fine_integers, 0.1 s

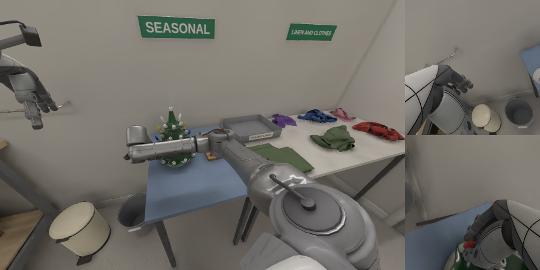R 737 -188 93, -4 -45 -89, 99 7 -8, 9, tips 16 36 134, 26 63 135, 6 61 135, -11 45 64. L 629 73 443, 0 0 -100, -100 0 0, 104, tips 9 10 133, 25 -112 135, 6 -113 135, -11 -113 131. Base. Head -37 33. Camera 128 -54 590, 66 -51 -55, -61 -80 0
73705,-18772,9309,19018,20740,-5298,947,1619,3622,13419,2610,6315,13527,629,6063,13538,-1089,4486,6407,62855,7316,44338,22207,-22209,-36,10370,877,990,13309,2491,-11246,13485,648,-11256,13531,-1139,-11318,13131,0,0,0,-6516,5750

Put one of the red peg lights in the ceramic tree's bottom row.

73639,-18096,10701,19016,20740,-5286,2447,1531,3096,13417,2608,7140,13525,629,7096,13537,-1089,4386,6807,62842,7309,44350,22213,-22212,-26,10370,877,990,13309,2492,-11246,13485,648,-11255,13531,-1139,-11318,13131,8,0,2,-6509,5752
